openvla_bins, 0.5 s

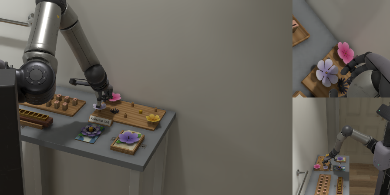R -164 27 1813, -5 88 48, 33 -43 84, 19, tips 13 18 93, 13 61 93, 5 37 60, -8 34 54. Base. Camera 1753, 5 -88 -48

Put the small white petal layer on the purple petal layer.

123 124 135 128 128 128 110 128 127 128 128 129 128 128 128 128 128 128 128 128 128 128
